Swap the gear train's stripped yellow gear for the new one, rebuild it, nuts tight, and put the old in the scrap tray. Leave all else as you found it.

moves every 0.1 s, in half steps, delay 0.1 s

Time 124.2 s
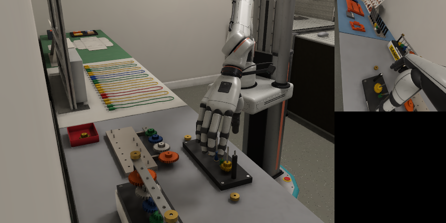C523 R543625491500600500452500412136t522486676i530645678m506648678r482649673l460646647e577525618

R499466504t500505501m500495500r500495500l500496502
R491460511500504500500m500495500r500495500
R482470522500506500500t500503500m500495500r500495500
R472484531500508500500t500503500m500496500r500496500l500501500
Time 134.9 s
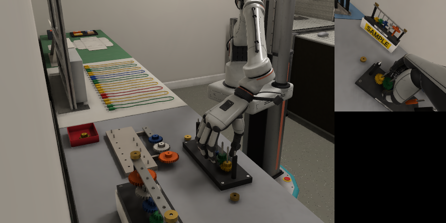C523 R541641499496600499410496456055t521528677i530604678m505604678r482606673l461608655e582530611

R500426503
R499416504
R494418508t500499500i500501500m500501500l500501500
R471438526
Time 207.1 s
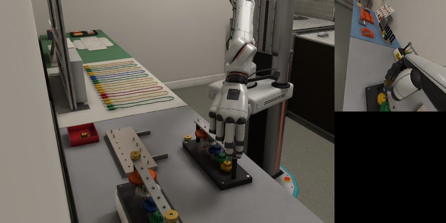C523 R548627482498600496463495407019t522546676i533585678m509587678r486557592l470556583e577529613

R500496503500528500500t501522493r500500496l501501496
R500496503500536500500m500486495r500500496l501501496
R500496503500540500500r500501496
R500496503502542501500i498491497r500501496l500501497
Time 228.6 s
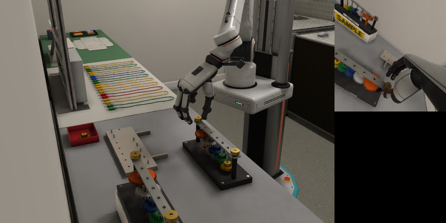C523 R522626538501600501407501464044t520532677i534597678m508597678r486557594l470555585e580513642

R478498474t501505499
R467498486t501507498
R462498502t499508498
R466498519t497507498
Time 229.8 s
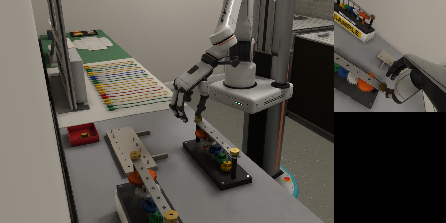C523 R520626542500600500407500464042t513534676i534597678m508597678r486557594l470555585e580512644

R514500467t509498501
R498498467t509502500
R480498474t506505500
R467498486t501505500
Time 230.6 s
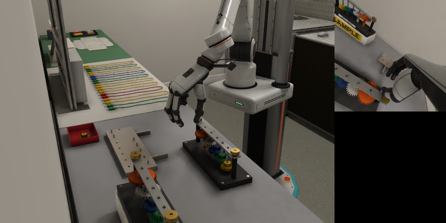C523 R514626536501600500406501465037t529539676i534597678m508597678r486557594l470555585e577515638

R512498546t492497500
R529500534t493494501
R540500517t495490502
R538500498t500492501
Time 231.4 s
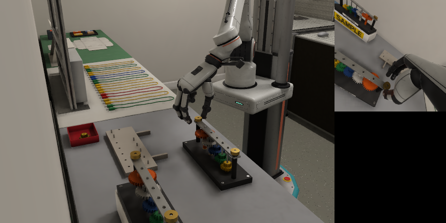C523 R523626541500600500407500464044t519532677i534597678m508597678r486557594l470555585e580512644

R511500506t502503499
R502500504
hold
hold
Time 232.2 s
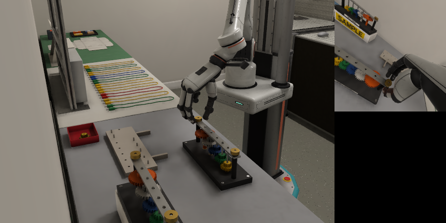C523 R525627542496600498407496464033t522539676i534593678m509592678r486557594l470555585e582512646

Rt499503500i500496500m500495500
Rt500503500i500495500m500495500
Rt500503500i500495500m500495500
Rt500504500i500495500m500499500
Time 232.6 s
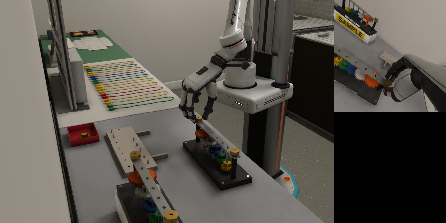C523 R525627542496600498407495464023t521542676i534587678m509586678r486557594l470555585e582512646

Ri500495500
Rt500499500i499499500m500498499
Rt501508498i498495498m499493498r500500498l500501498
Rt501516495i498492497m499490496r500500496l501500496
R500498503500510500500t502519495i498490497m499490496r500500496l501501496
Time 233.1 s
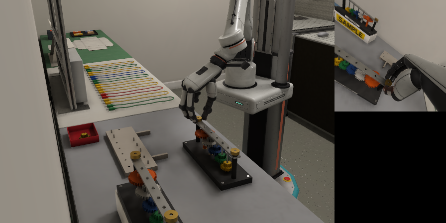C523 R525627542496600498407495463019t521545676i533585678m509585678r486557592l470556583e582512646

R500498503500526500500t502520494i498489496m500489495r500500496l501501496
R499498502500544500500t502521493r500500496l501501496
R500498500500554500500t502522493i498488496m500488495r500500496
R500498500502552501500r500501496l500501497
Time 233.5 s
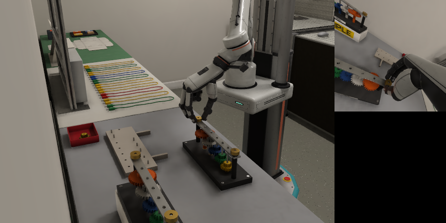C523 R525627542496600499400495493018t520546676i533585678m509585678r486557587l470557578e581514639

R499498502503544500500t504522493r500501496l500501497
R500498503501530498500
Rt508523493i498492497m498486494r499501496l500501497
hold
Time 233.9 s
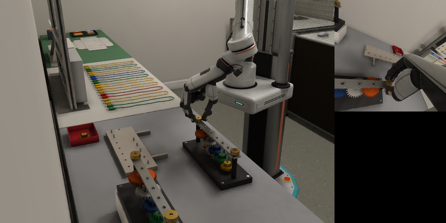C523 R525627541495600500401495515018t517545676i533583677m510587679r486558583l470558575e581516632

hold
R499500504501520498500m499485493r500502499l500501499
R499500504501540498500
R499498502500546500500
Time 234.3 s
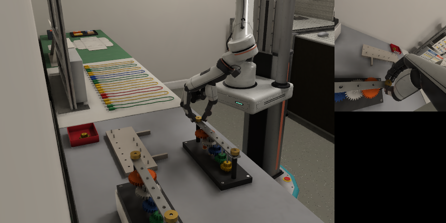C523 R525627542496600501404495529018t519545676i533583677m509585678r486559580l469560572e580519628

R499498502500542500500t508523493m499487494r499502499
R500498500500526500500
hold
hold
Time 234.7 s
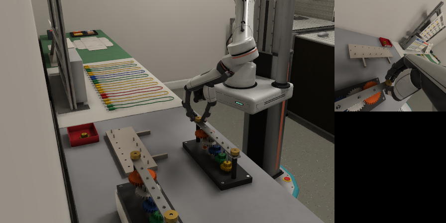C523 R525627542496600502412495548018t519545676i533584677m509585678r485561579l469560572e579522622

R500498503500502500500t506517495i499493498m499490496
Rt502506499i500498500m500497499
Rt499500500i500501500m500501500
R500498503501494498500t499499500i500501500m500501500
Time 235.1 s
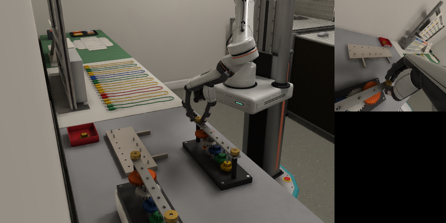C523 R525627541496600502413495549019t520545676i534584678m509586679r485561579l469560572e579522622

R500498503501472498500t499498500i500502500m500501500
R499498504498448499500t500498500i500502500m500502500
R501498506497426500500t500495500i500506500m500507500r500499502l500499502
R502496507497414500500t502502500i500499500m500497499r501496515l501496513
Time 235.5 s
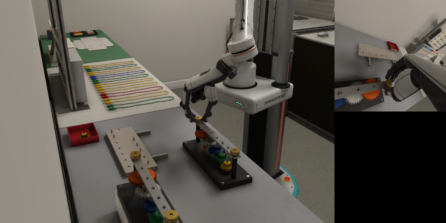C523 R525628541496600501401496515027t519541676i534588678m509590679r485561580l468559573e580517631

R503496505497418500500t502506500i500496500m500494499
R502496504497430500500r500499509
R502496504497456500500t501500500i500495500m500499500
R502496504497482500500t500506498i499497499m500497498r500500499l501500499
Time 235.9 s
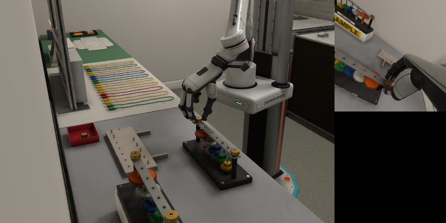C523 R525627542496600499406496465021t522544677i534585678m509586678r486557594l469556585e582512645

Rt500516495i498493497m500492496r500500496l501500496
R500498503497502500500t501524493i498489496m499488495r500500496
Rt501522493r500500496l501501496
R500496503500500500500t500516496i499492498m500492497r500500496l501501496
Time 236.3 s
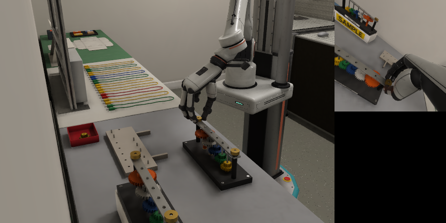C523 R525627542496600498407495464018t522546676i534585678m508585678r486557589l470556581e582512646

R499496502500512500500m500492497r500500496
R499496502500530500500i498492497r500501496l500501497
R500496500500546500500t500518494i498491497m499490496r500501496l500501497
R499498502500554500500t502521493i498490496m499489495r500501496l500501497
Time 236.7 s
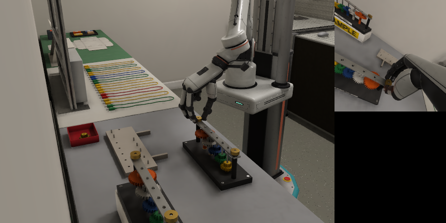C523 R525627542496600499402496479018t520546676i534584678m509586678r486558585l470557577e582512643

R499498502502550501500t504523492i498490496m500488494r499501496l500501497
R499496502503542500500t506521493i498491497m500488495
R499496504501526498500t507516495i499495498m500489495r499502498l500501498
Rt509518495i498494498m499487495
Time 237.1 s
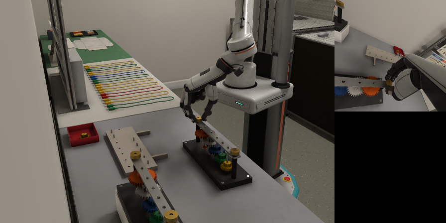C523 R525627541496600500401496514017t516547676i534582677m509587678r486559580l469559573e581517632

Rt510521494i498493498m499486494r500502499
Rt510523493i498492497m499485493r500502499
R501498506500504500500
R499498504500518500500
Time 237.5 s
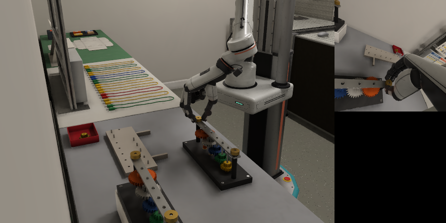C523 R525627541495600500401496515017t517547676i534582677m510587678r486561579l469559572e581517632

R499498504501534498500
R499498504501544498500
R499498504501546498500t511523493
R501498506501532498500
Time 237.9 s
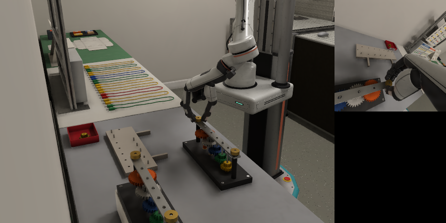C523 R525627541496600501410496543017t517547676i534582677m510588679r486561579l469559572e579521624

hold
hold
R499498504500504500500t510520494i498493498m499487494
Rt504508498i499497499m499495498
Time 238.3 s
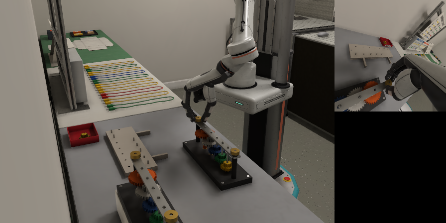C523 R525627541496600502413496548016t517547676i534582677m510587678r486561579l469559572e579522622

Rt500499500i500501500m500501500
R499498504501496498500
R501498506501472498500t501499500i500502500m500502500
R501498506500446500500t501498500i500502500m500503500
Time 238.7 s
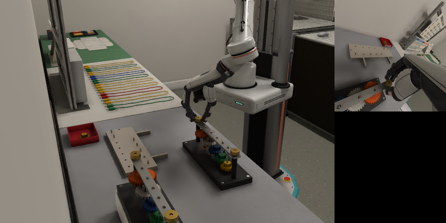C523 R525627541496600502409496540021t517544676i534584677m509588678r486561579l469559572e579521624

R501496506497426500500t501496500i500505500m500505500r500500501l500500501
R501498506497414500500t504500501i499501501m500497500r500496515l501496513
R503496505497420500500t504500501i499498501m500494500
R503496505497432500500
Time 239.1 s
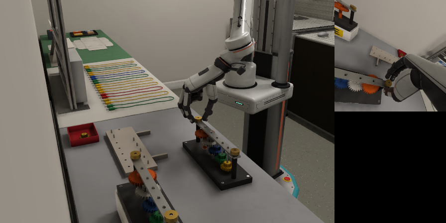C523 R525627542496600500402496483024t521542677i534586678m509587678r486557592l470555583e581513640

R502496504497456500500i500495500m500494500r500500502
R502498504497480500500t500505499i500498499m499498499
Rt501515496i499493497m499494497r500500497l501501497
R502498501500502500500t502523493i498489496m499491495r500500496l501501496
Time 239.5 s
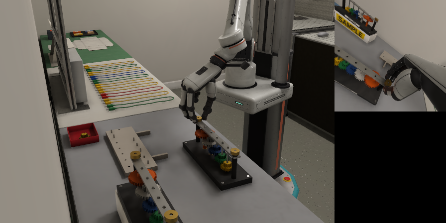C523 R525627542496600498407495463019t521545676i534585678m509585678r486557593l470556584e582512646

R500498503500502500500t502524492i497487495m500488494r500500496
Ri497487496r500500496l501501496
R500496503500512500500t503523493r500500496
R500496503500530500500r500501496l500501497
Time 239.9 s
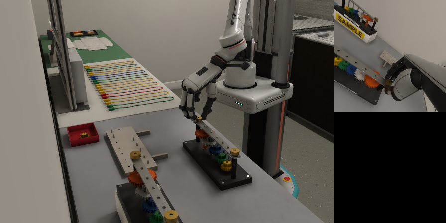C523 R525627542496600499406496467017t520546676i534585678m509584678r486557587l470557579e582512645

R500496500500546500500r500501496l500501497
R499496502500554500500
R499498502500552500500t507522493i498489496r500501496l500501497
R500498503500542500500t509520494i498491497m498488495r499501496l500501497
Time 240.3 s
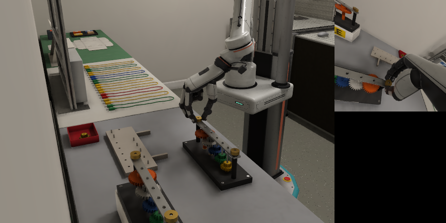C523 R525627541496600499400496504017t516546676i534582678m510586678r486558583l470558575e581515635

R500498503503526500500t511520494i498493497l500501497
R500498503503510500500t511522493i498492497m499487495r499502498
Rt511525492i498489496
Rr500502499
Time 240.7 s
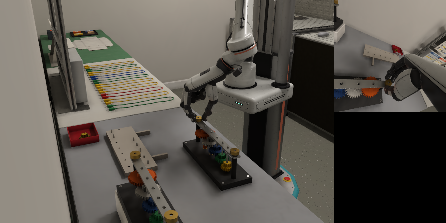C523 R525627542496600501401495515016t521546676i535583678m509584678r485560580l469559572e581517632

Rt506524492i497489496
R500498500500516500500
R498498499500536500500
R497498500500544500500
R499498502500544500500
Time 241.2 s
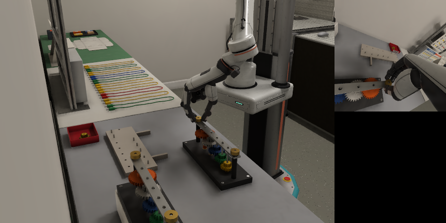C523 R525627541496600501405495532016t520547676i534582677m509585678r486561579l469559572e580520625

R500498503500530500500t508523493m499487494
R499498504
hold
Rt511524493i498491497m499486494
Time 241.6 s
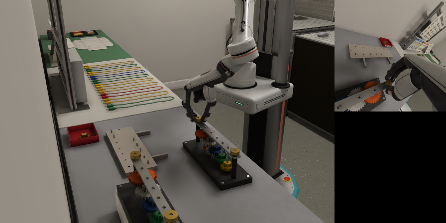C523 R525627541496600502412495547016t518547676i534582677m509586678r486561579l469559572e579522622

Rt510520494i498492498m499488495
Rt504508498i499497499m500495498
R499498504500500500500t499500500i500500499m501500500
Rt499499500i500501500m500501500
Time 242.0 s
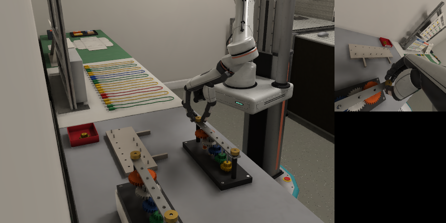C523 R525627541496600502412496547018t517545676i534582677m509586678r486561579l469559572e579522622

Rt500499500i500502500m500502500
R500498503500500500500t500499500i500502500m500503500
Rt501496500i500505500m500505500r500500501l500500501
Rt503491500i500512500m500508500r500496504l500499502
Rr500497509l501497507
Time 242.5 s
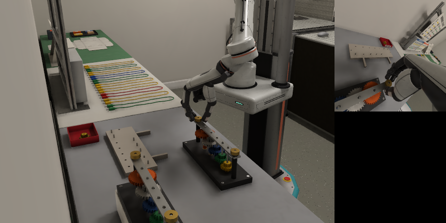C523 R525627541496600502412496547024t517542676i534586677m509590678r486561580l469559572e579522622

Rt502497500i499506500r500499506l501498504
Ri499501501r500500504l501498507
Rt501501501r500500503l501499506
Rt501501500
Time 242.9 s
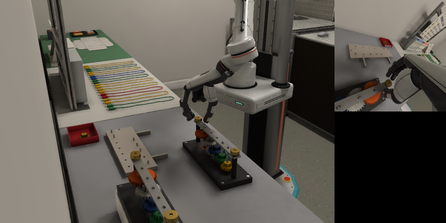C523 R525627541496600502412496547039t520536676i533596678m509596678r486557588l469556581e579522622

Rr500500503
R500494503r500500503l500500501
R500478503r500500503
R500460503
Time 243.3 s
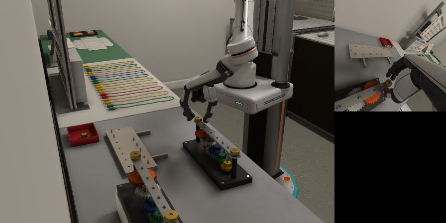C523 R525627541496600502412496547038t521537676i533596678m509596678r486557592l470556584e579522622

R500448503
R500446503t500497501i500503500m500503500
R500456503
R500470503t500497500
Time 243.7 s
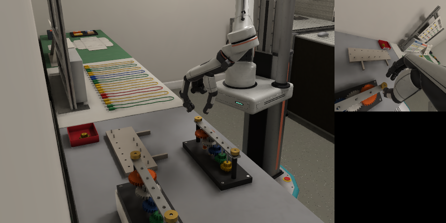C523 R525616542496600502412496547041t521535677i533597678m509598678r486557593l469555584e580520626

R499476502t501497500i500503500m500503500
R500476503t501499500i500501500m500502500
R500474503t500496500i500505500m500505500
R500474503t500498500i500502500m500502500
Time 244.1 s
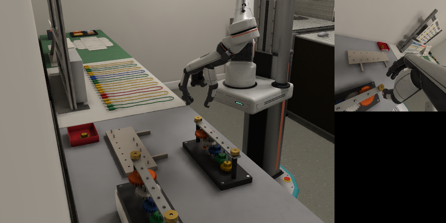C523 R525611542496600502412496547047t521533677i533600678m509601678r486557593l469555584e580519627

R500474503t500494500i500506500m500505500
R500474503t500498500i500501500m500501500
R499472502t500494500i500506500m500506500
R500472503t500498500i500501500m500501500
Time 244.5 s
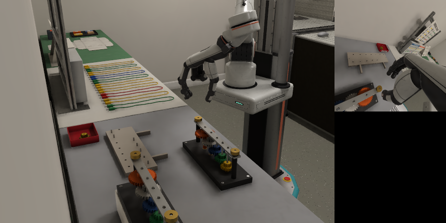C523 R525606542496600502412496547056t521528677i533605678m509605678r486557593l469555584e580518628

R500474503t500494500i500506500m500506500
R500478503t500495500
R499488502
hold
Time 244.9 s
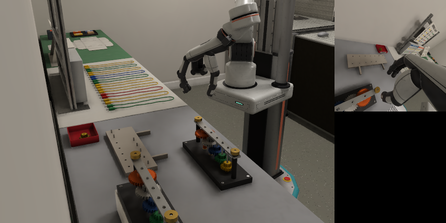C523 R525600542496600502412496547069t521522677i534611678m509611678r486557593l469555584e580518629

R500498503
hold
hold
hold
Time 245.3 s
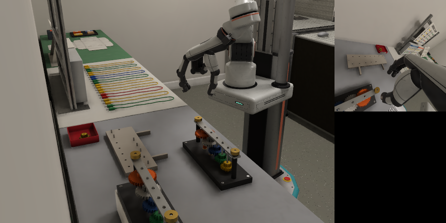C523 R525600541496600502412496547070t521521677i534612678m509612678r486557593l469555584e580518629

hold
hold
hold
hold
